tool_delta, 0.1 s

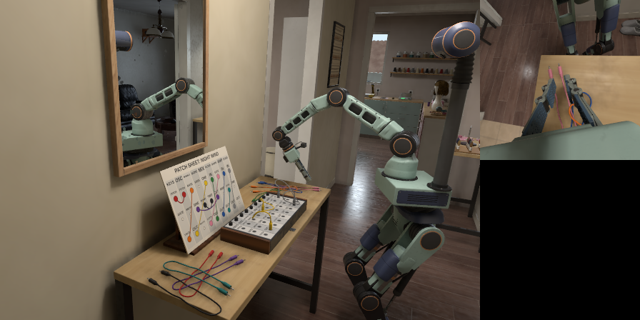R 382 576 1718, 58 81 -10, -17 0 -99, 24. Base. Camera 1450, 1 28 96, 100 -3 0

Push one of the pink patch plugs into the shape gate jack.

R506502521500516501500 B500500500
